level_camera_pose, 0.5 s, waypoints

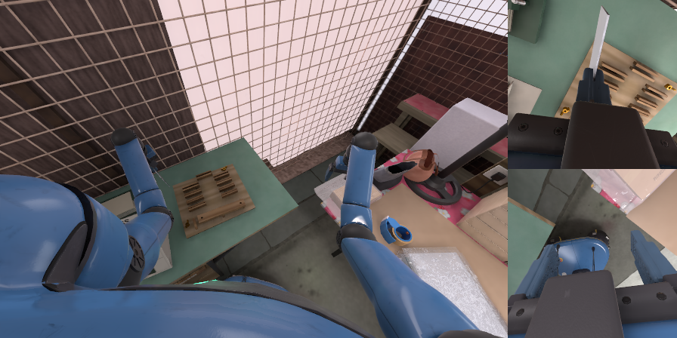R 369 677 439, 0 100 0, 97 0 -24, 94. L -456 681 503, -3 99 15, 72 -8 69, 1. Base. Camera 903, 0 81 59, 100 0 0
R592669360500600500597500476094 L386670376497599515572492569001 B500500500

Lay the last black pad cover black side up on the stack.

L358672364493598520515481597000
